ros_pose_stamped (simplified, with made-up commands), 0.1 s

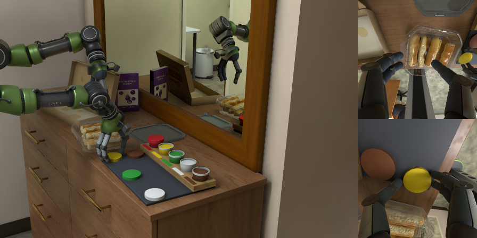R 425 -250 927, -2 -1 -100, -98 -21 2, 59, tips 0 -40 145, 12 35 147, -12 36 147. L 505 -32 1052, -1 -4 -100, -19 -98 4, 58, tips 0 38 146, 12 -37 147, -12 -37 147. Base. Camera -337 -1530 1588, 60 73 -34, 78 -63 2
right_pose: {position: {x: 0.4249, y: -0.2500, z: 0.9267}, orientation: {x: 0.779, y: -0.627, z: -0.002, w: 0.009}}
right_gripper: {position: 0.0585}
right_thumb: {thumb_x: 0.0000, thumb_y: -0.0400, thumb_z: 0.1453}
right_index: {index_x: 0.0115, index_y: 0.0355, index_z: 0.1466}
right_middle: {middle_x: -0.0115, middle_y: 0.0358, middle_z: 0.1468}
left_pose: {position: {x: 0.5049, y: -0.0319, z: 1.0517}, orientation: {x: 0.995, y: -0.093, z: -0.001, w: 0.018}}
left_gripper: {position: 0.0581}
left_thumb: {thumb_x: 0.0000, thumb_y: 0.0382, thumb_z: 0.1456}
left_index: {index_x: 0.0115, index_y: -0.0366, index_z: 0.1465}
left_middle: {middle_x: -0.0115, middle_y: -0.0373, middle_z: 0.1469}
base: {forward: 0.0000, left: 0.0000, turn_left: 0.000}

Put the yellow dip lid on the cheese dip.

right_pose: {position: {x: 0.4227, y: -0.2502, z: 0.9248}, orientation: {x: 0.779, y: -0.627, z: -0.006, w: 0.013}}
right_gripper: {position: 0.0405}
right_thumb: {thumb_x: 0.0000, thumb_y: -0.0367, thumb_z: 0.1453}
right_index: {index_x: 0.0115, index_y: 0.0329, index_z: 0.1466}
right_middle: {middle_x: -0.0115, middle_y: 0.0319, middle_z: 0.1468}
left_pose: {position: {x: 0.5044, y: -0.0321, z: 1.0518}, orientation: {x: 0.995, y: -0.093, z: -0.001, w: 0.018}}
left_gripper: {position: 0.0584}
left_thumb: {thumb_x: 0.0000, thumb_y: 0.0388, thumb_z: 0.1456}
left_middle: {middle_x: -0.0115, middle_y: -0.0379, middle_z: 0.1468}
base: {forward: 0.0000, left: 0.0001, turn_left: 0.000}
